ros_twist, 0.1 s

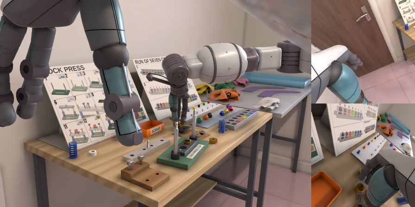R 831 -396 42, 0 0 -100, 8 -100 0, 32, tips 21 32 154, 34 84 154, 9 84 154. L 598 428 306, 0 0 -100, -100 0 0, 119, tips 22 14 152, 30 -130 154, 6 -130 154. Base. Camera 396 625 387, 45 -86 -24, -88 -47 2

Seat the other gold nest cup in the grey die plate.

right_twist: {linear: {x: 0.002, y: 0.005, z: -0.032}, angular: {x: 0.00, y: 0.00, z: 0.00}}
right_gripper: {position: 0.023}
right_thumb: {thumb_x: 0.000, thumb_y: 0.040, thumb_z: 0.000}
right_index: {index_x: 0.000, index_y: -0.030, index_z: 0.000}
right_middle: {middle_x: 0.000, middle_y: -0.030, middle_z: 0.000}
left_twist: {linear: {x: 0.000, y: 0.000, z: 0.000}, angular: {x: 0.00, y: 0.00, z: 0.00}}
left_gripper: {position: 0.119}
left_thumb: {thumb_x: 0.000, thumb_y: 0.000, thumb_z: 0.000}
left_index: {index_x: 0.000, index_y: 0.000, index_z: 0.000}
left_middle: {middle_x: 0.000, middle_y: 0.000, middle_z: 0.000}
cmd_vel: {linear: {x: 0.000, y: 0.000}, angular: {z: 0.00}}
